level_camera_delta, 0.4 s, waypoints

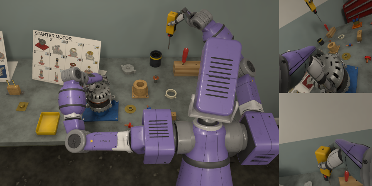R 181 724 1166, -64 71 30, 30 -13 95, 34, tips 24 28 127, 21 79 127, 3 75 128, -13 71 123. L -188 979 924, 7 99 8, -64 10 -76, 96, tips 17 14 122, 22 -113 120, 4 -114 123, -13 -110 120. Base. Camera 1151, 2 73 68, 100 -2 0

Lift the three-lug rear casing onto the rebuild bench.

R500499500500500500485t495540484i500484498m501486497r501489498 L500495500499500501500t495457501i498537506m501522502r503512503 B500500500
